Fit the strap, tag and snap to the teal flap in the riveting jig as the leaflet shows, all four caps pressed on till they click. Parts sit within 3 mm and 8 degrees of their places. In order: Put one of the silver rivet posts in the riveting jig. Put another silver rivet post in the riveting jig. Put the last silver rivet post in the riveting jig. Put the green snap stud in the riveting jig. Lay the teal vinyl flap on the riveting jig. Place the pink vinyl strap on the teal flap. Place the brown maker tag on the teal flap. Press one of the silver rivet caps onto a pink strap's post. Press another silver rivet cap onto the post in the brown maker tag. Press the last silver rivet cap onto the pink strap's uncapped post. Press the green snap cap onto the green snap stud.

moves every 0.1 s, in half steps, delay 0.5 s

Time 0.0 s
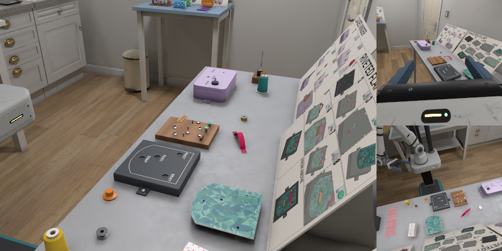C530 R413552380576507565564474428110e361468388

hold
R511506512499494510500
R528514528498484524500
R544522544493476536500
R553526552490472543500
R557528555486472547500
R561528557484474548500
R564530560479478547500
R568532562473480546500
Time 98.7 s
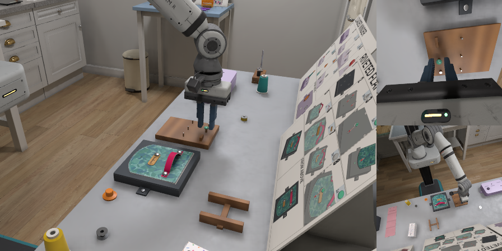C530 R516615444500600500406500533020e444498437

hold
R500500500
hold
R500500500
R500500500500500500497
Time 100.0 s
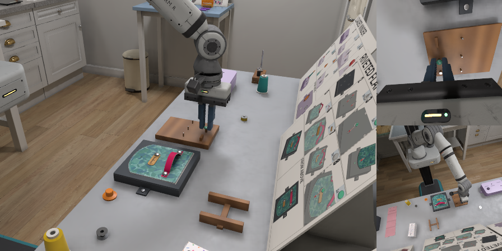C530 R516615444500600500406500533011e443497437

R412500424
R412500424498500501500
R413500425
R413500425
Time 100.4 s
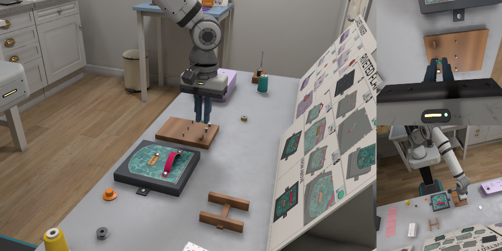C530 R510607439500600500406500533011e438487434

R419508431
R432518442
R456532463
R478540482
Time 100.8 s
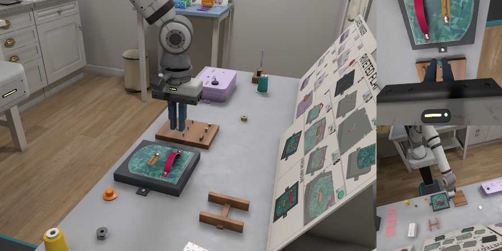C530 R493607424500600500405500532011e430476425

R493530495
hold
hold
hold
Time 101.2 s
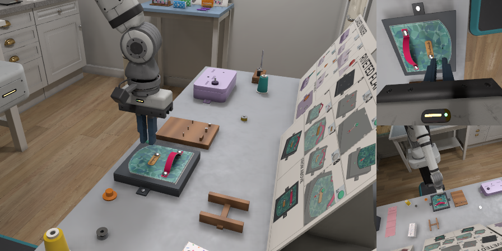C530 R478609412500600500405500532011e427473418

hold
R501502502
R501504502
R501508502
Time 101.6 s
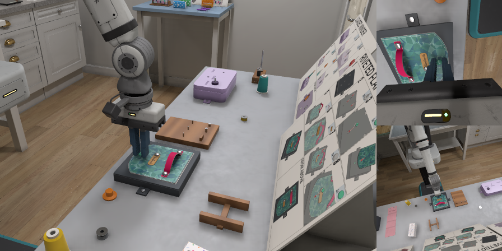C530 R476614410500600500405500532011e429475417

R500512500
R500516500
R500516500
R500516500
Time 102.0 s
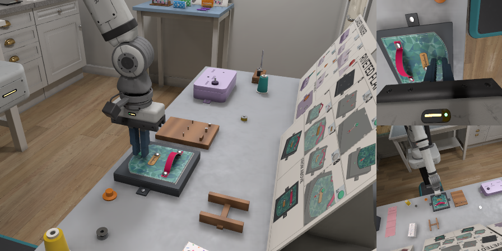C530 R476614411500600500405500532011e429475418

hold
hold
R498504501
R498496501
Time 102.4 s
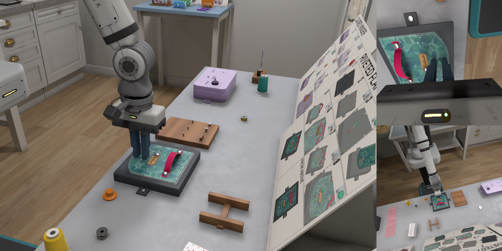C530 R477616411500600500405500532011e430477417

R498494501
hold
hold
hold
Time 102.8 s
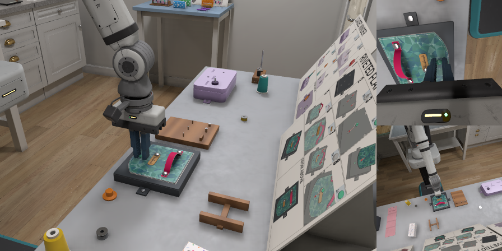C530 R477616411500600500405500532011e430476417

hold
hold
R500502500
R500504500500500500514
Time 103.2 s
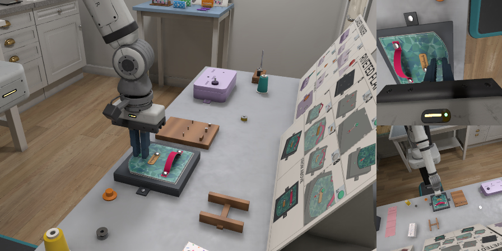C530 R476615411500600500405500532011e429476418

R500502500500500500507
R500502500
hold
hold
hold
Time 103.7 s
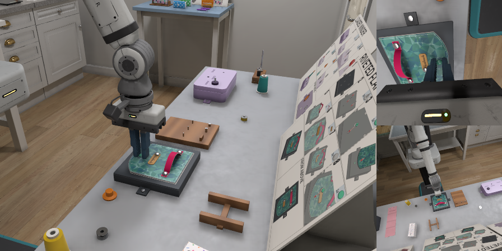C530 R477615411500600500405500532013e430476418

R500480500
R500458500499500498540
R498440501498500489540
R498434501496500481540
R500422500495500471540
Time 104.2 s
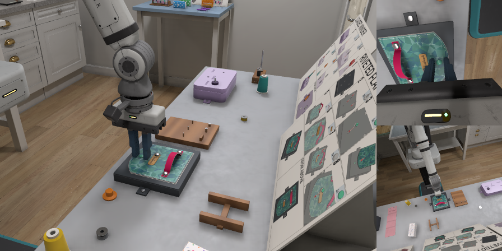C530 R477616411500600500405500532018e430476418

R500416500494500462537
R498426501495500464500
R500446500496500472500
R502472499
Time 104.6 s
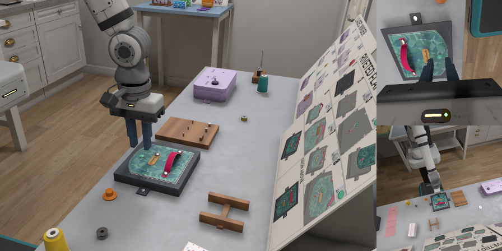C530 R477605411506600499405506532033e422468419

R502490499500500496500
hold
hold
hold
